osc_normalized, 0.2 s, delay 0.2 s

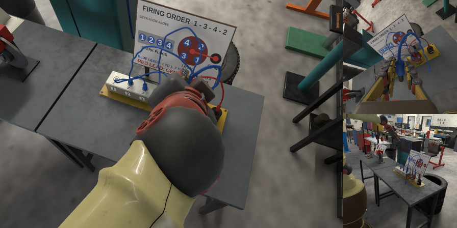R 595 -25 610, 73 18 -66, -20 -87 -45, 20. Base. Camera 323 -82 993, 46 13 -88, 39 -92 7

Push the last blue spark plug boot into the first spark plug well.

[0.081, 0.270, -0.126, 0.063, -0.033, 0.040, 1.00, 0.000, 0.000, 0.000]
